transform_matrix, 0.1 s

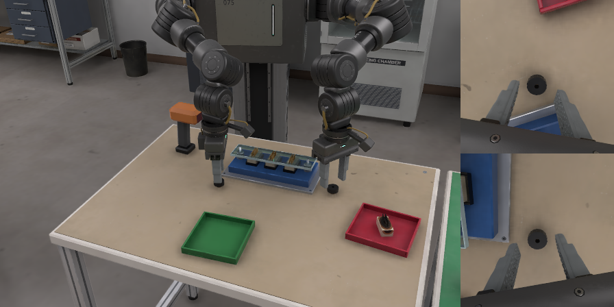R 630 -14 44, 0 0 -100, 99 11 -1, 48. L 627 282 43, 0 0 -100, 66 -75 0, 48. Camera 1684 246 744, -84 -18 -51, -18 98 -5
right matrix: -0.110 0.994 -0.005 0.630 0.994 0.110 -0.001 -0.014 0.000 -0.005 -1.000 0.044; gripper: 0.048
left matrix: 0.750 0.661 0.000 0.627 0.661 -0.750 -0.003 0.282 -0.002 0.002 -1.000 0.043; gripper: 0.048

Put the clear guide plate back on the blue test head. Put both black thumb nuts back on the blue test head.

right matrix: -0.213 0.977 -0.005 0.630 0.977 0.213 -0.001 -0.014 0.000 -0.005 -1.000 0.036; gripper: 0.041
left matrix: 0.674 0.739 0.000 0.626 0.739 -0.674 -0.003 0.282 -0.002 0.002 -1.000 0.034; gripper: 0.041
